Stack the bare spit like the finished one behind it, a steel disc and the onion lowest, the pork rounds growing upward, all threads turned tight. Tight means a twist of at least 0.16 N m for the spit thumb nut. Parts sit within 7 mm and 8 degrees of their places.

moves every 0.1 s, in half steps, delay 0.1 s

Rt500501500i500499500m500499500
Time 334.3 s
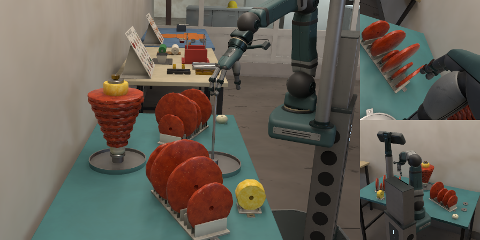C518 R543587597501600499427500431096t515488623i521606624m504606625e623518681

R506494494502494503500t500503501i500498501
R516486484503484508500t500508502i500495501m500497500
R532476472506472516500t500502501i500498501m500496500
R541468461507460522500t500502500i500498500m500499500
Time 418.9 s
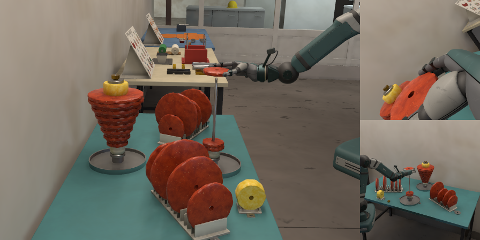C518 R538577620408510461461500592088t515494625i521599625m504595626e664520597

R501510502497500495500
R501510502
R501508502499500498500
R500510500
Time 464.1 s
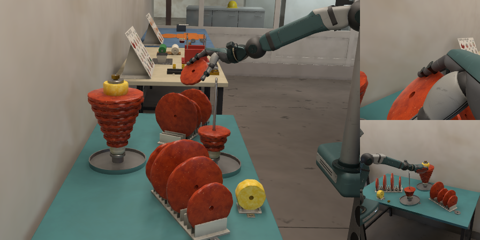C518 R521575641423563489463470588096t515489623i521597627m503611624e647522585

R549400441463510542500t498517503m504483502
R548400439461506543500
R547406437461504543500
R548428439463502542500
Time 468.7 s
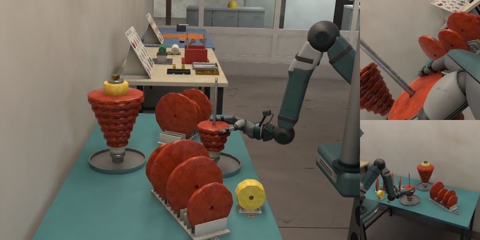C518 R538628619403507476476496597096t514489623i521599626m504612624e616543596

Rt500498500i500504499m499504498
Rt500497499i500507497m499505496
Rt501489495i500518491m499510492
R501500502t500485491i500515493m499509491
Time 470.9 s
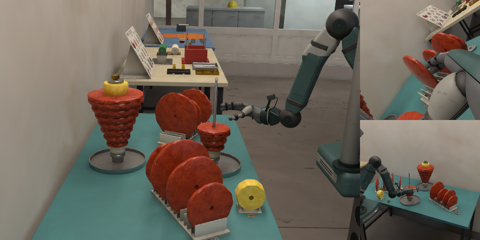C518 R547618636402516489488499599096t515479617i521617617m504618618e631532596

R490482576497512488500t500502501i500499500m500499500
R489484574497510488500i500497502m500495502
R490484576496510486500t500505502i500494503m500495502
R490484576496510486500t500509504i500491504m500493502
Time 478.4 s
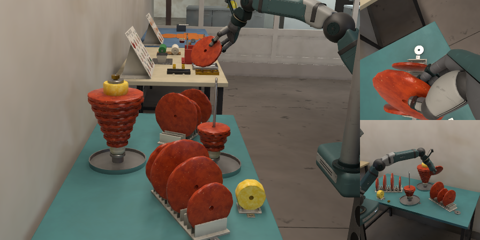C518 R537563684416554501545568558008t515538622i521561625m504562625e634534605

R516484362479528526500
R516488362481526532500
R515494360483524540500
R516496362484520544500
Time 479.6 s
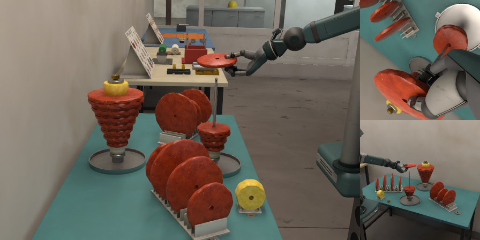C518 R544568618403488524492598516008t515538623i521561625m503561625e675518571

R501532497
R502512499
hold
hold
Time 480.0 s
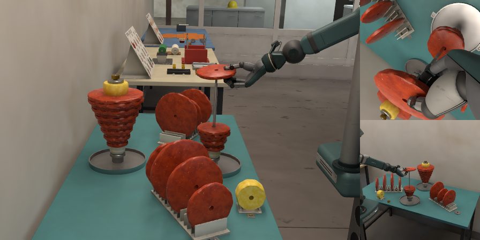C518 R544576618403488523492599515008t515538623i521561625m503561624e673518572

hold
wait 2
R501498502501500502500
hold
hold
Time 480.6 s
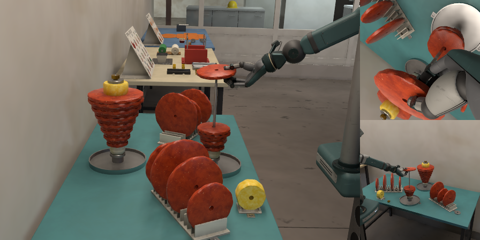C518 R544576618403488523491598515008t515538623i521561625m503561624e673518572

hold
R500504500501500504500
R503508501502500506500
R503512501503500508500
R501512502503500508500
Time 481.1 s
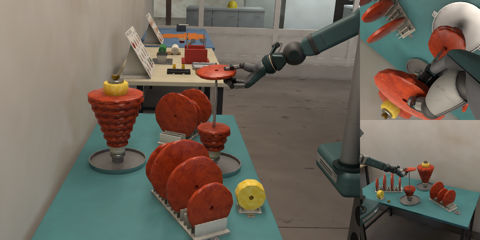C518 R544577618404486523489598516008t515538623i521561625m503561624e672518572

R500510500
hold
hold
hold
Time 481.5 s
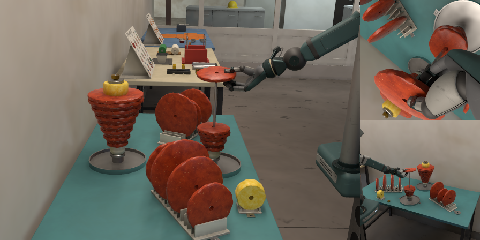C518 R545578618404483523486598517008t515538623i521561625m503561624e671518572

hold
R500504500
R500508500
R500512500t504524489i498479491
R500510500
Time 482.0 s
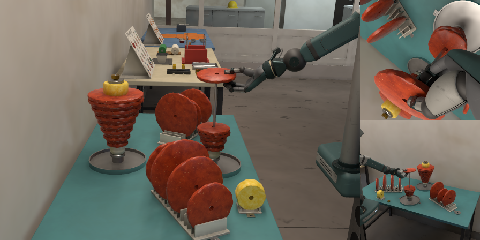C518 R544580618404483523486598517008t515538623i520561625m503561624e670518573

R500510500
R500510500
Ri504479491m501494497
hold
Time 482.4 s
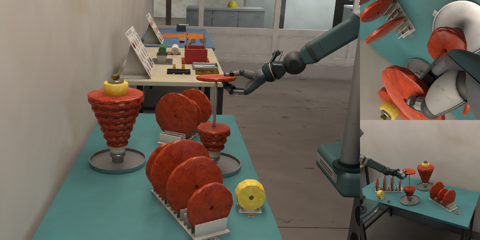C518 R544582618404483523486598517007t517538623i516561624m503559624e669518573

hold
R500518500t501525489
R500538500
R500556500498500497500
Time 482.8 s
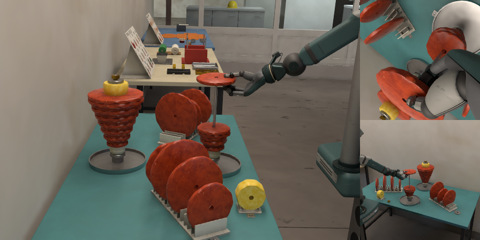C518 R544584618404483523486598517008t516537623i521561625m504560624e668518573

R500562500498500494500
R502566499497500492500
R500568500497500492500
R500566500496500491500
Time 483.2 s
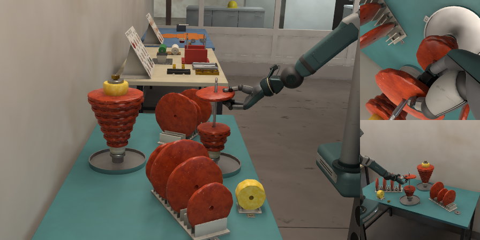C518 R544599618404488523491598515008t515537623i521560625m504561624e659519576

R500566500496500491500
R500558500497500492500
R502548499498500494500t502519493i499484494m501494498
R502528499t501507498i500495498m500498499
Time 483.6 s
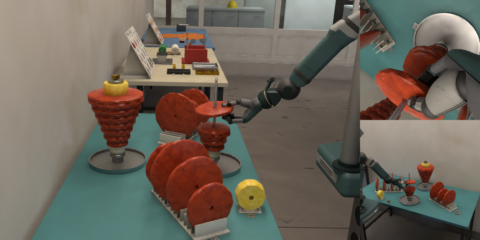C518 R544611618403493524497599513008t515537623i521560625m504561624e652520579

Rt500499500i500501500m500501500
R500500500500500500500t500498500i501503500m499503500
Rm500502500
hold
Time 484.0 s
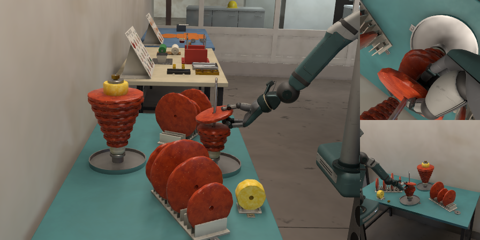C518 R544613618403495524498599513015t515534624i521564625m504564625e650521580

hold
Rt500500499i500498499
hold
Ri499497499m500499499
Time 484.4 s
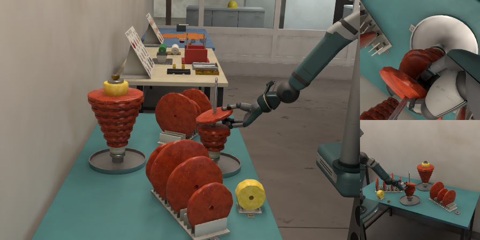C518 R544613618403495524498599513016t515534623i521565625m504564625e650521580

Rt500497501i500501501m500501501
R503500501t500501500i500499500m500500501
R513506498499500496500t501505499i500496499m500499500
R524512496496500491500i500496499
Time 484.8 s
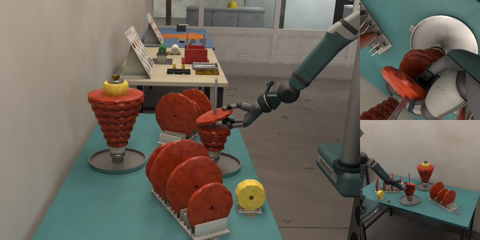C518 R545614618403496524499599513016t515534623i521565625m504565625e650521579

R531518492497500488500t500503499i500497499
R533524492496500486500t500500501i500499500
R532526493496500486500t499498501m500499500
R532522493495502489500i500500501
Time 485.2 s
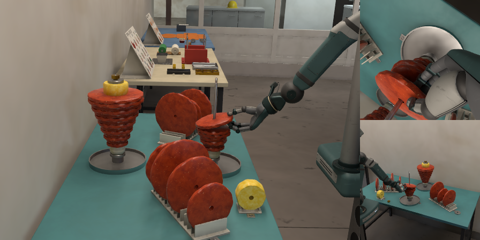C518 R551619616403505524508599510014t516535623i521565625m504564625e653520579

R537510490495502489500t500500499i500499499
R539494491497500488500i500499499m500501500
R538464492504494488500t501499499i500501499m500503500
R528440496512488489500t500496500i500501500
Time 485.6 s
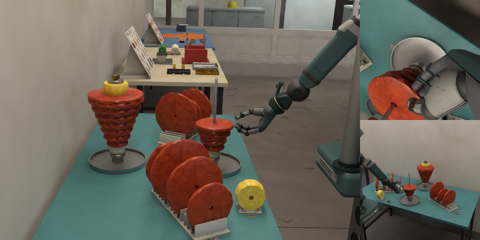C518 R559618614404513523516598509015t515535623i521565624m504565625e661519576

R504424502524478489500t500494501i500502501
R479420509533468488500t500494501
R466420513539464486500t500495501
R464420514539462486500i500501500
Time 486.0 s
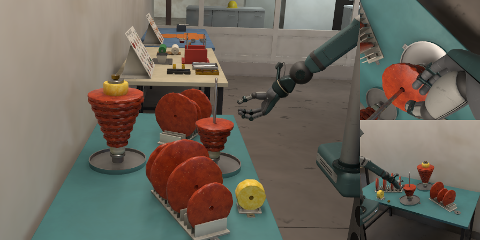C518 R557604615402518509520594529023t515529623i521567625m504567625e670518573

R466418513539462486500t500498501
R464418514539462486500t500498501m500501500
R466418513539462486500
R466420513538462485500
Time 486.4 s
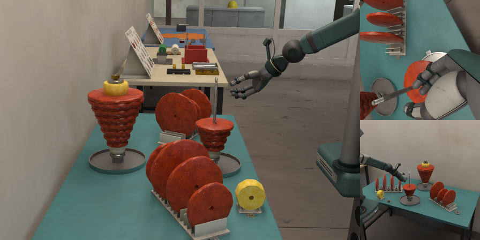C518 R550586617405530487516577561027t515526625i521567625m504568625e672518572

R464418512538462485500
R464420512538462485500
R463418510539462486500
R463418510537462487500
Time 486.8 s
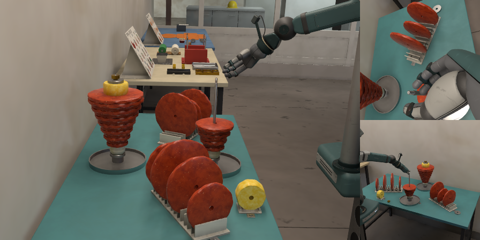C518 R543570619415546473504557582027t515526625i521567625m504568625e668518573

R463420510536462486500
R463420510538460485500i500501500
R462420508538460485500
R464426507536460486500
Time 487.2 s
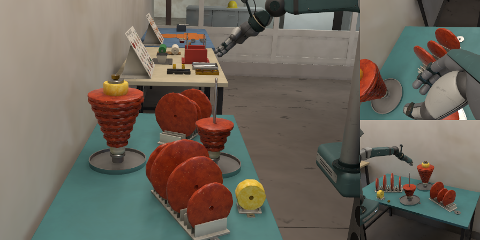C518 R537556620428561466487537592027t515526625i521568625m504568625e663518576

R463450505536460486500
R464484504534462487500
R473542503525472491500
R485588503514484496500
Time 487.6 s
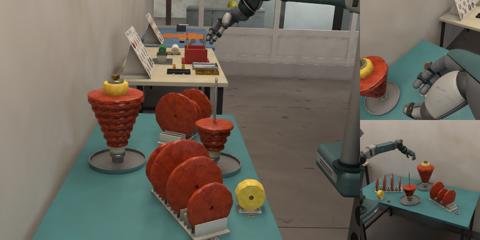C518 R530551622446577465463516592028t515526625i521568625m504568625e652520580

R496594501
R500572500
R502538499500500500500
hold
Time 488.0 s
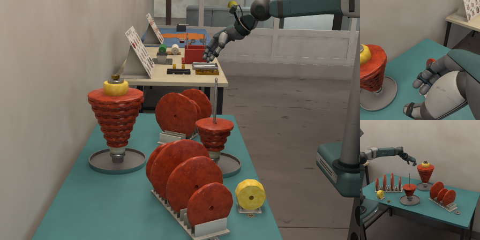C518 R529566622448578466461514591028t515526625i521568625m504568625e652520580

hold
hold
B498500501
B490500502
B479500505
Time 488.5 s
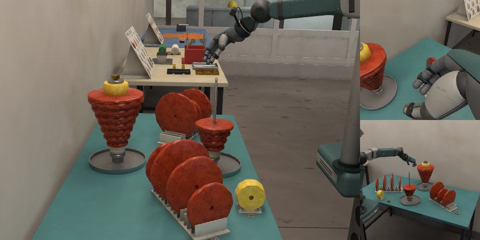C518 R529567621448578465461514591028t515526625i521568625m504568625e652520579

B467500508
B457500512
B448499514
B441499516
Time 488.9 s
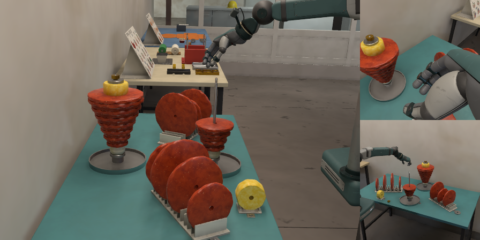C518 R528567604449578464459514590028t515526625i521568625m504568625e652520568

B435499516
B431499516
B428499517
B428499517
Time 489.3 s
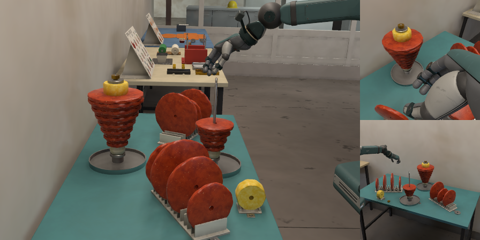C518 R527566565451578462454514588028t515526625i521568625m504568625e653520533

B431499517
B435499517
B440499515
B447499513
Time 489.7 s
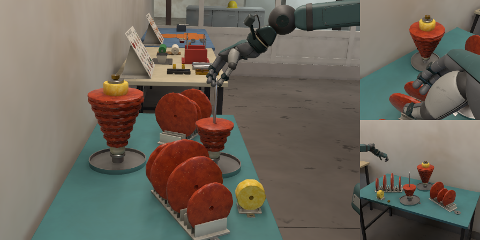C518 R529566531453578460450514585028t515526625i521568625m504568625e656520506

B456499511
B466500508
B477500504
B488500502
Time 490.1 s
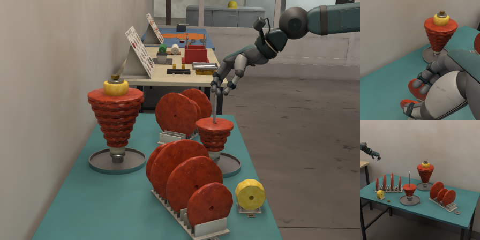C518 R530566513453578458448514584028t515526625i521568625m504568625e658520490

hold
hold
hold
hold
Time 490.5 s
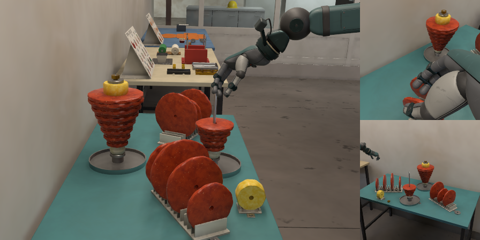C518 R530566512454578458448514584028t515526625i521568625m504568625e658520489

hold
hold
R500524500
R502554499
R501588497
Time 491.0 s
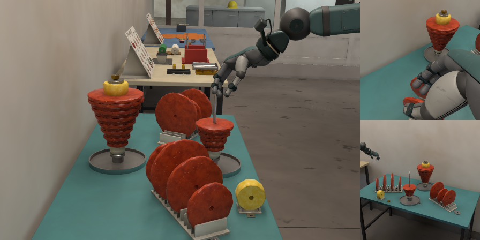C518 R530568512453578458448514584028t515526625i521568625m504568625e658520489

R501610497
R501622497
R501626497
R501624497
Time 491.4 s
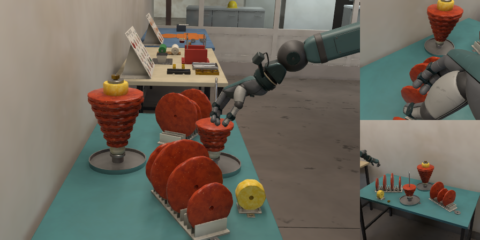C518 R530592511454578458447514584028t515526625i521568625m504568625e653522491

R501624497500500500500
R502618499
R502614499
R502604499
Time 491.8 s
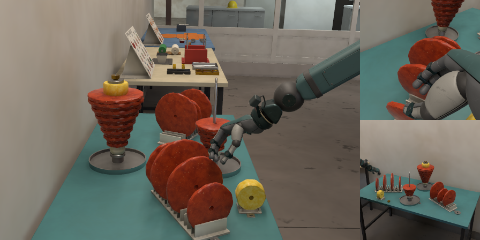C518 R530617511454578458447514584028t515526625i521568625m504568625e642526493

R501594502t500502499
R501572502t500501500i500499500m500499500
R501552502i500500501m500501500
R502534499t500504500i500498500m500499500
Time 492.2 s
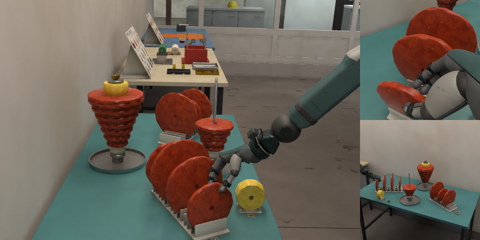C518 R530633511454578458447514584026t515527624i521568625m504568625e635530495

R501526502i500496500m500496500
R501516502t500505500i500494500
Rt500504500i500495500m500495500
Rt500504500i500494500m500495500
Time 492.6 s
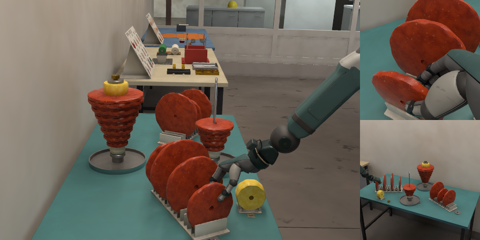C518 R530639511454578458447514584019t515530624i521565626m504565625e632532496

Rt500504500i500494500m500495500
Rt500504500i500494500m500495500
Rt500499500i500499500m500495500
Rt500509497i500494498m500498499
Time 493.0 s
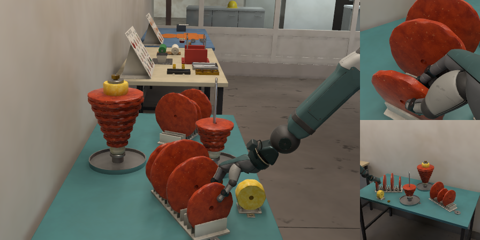C518 R530639511454578458447514584012t515533625i521559626m504560625e632532496

Rt502521492i499487494m501495497
Rt503533485i499480491m501492495
Rt504532485i499480490m501491495
Ri498480491
